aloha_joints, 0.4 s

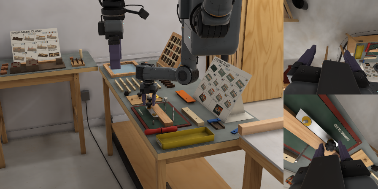R joints -2 -9 38 96 80 -84 170, 240 -454 63, 0 0 -100, 95 -32 0, 47. L joints 0 135 4 111 -74 43 119, 371 466 593, 0 0 -100, 0 -100 0, 94. Torso joints 742. Base. Camera 314 1497 883, -2 -93 -36, -100 3 -2
[0.003, 2.354, 0.071, 1.938, -1.290, 0.745, 2.076, 1.00, -0.033, -0.159, 0.664, 1.677, 1.388, -1.462, 2.973, 0.51, 0.742, 0.000, 0.000, 0.000]

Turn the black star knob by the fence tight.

[0.003, 2.355, 0.071, 1.937, -1.290, 0.745, 2.076, 1.00, -0.110, -0.160, 0.626, 1.726, 1.141, -1.499, 2.659, 0.51, 0.742, 0.000, 0.000, 0.000]
